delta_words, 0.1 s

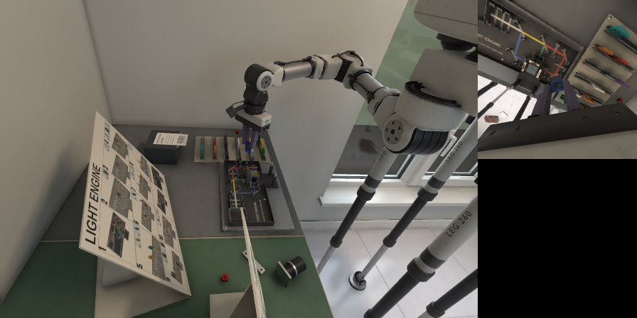R 80 459 706, 0 100 1, -73 0 69, 25. Base. Camera 1389, 6 60 80, 100 -10 0

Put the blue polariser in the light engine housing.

R right 15 down 2 near 51 ccw 25 close 25 B500500500
